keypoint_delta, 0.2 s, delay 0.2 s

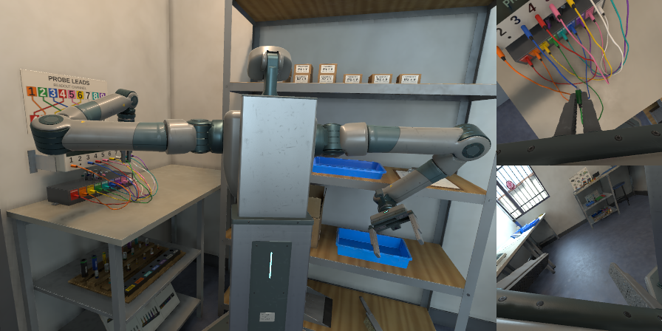R 508 415 802, -25 33 -91, -69 60 41, 128. L -518 229 1132, -12 98 14, 73 -1 69, 11. Base. Camera 1235, 1 20 98, 100 -4 0

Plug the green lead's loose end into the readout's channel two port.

R500500500 L404506496477500483503499489 B500500500
